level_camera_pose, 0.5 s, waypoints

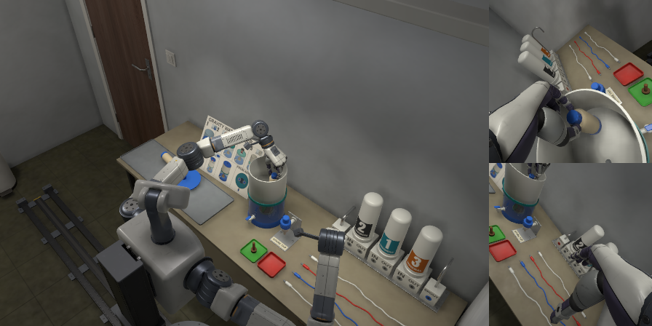R 265 1116 781, 0 100 0, 37 0 93, 96, tips 15 -12 123, 21 106 124, 4 106 125, -13 107 122, -28 104 102. L 122 1214 1263, 0 100 0, -73 0 68, 16, tips 14 -25 124, 16 -68 125, 7 -45 63, -10 -42 56, -22 -42 51. Base. Camera 1519, -1 67 74, 100 1 0
R566779445500600500537500593096t500500500i500500500m500500500r500500500l500500500 L530803566500600500427500568016t500500500i500500500m500500500r500500500l500500500 B500500500

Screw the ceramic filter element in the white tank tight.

L530801566499600500401499484017t501501500i499499500m499501509r500502506l500502504
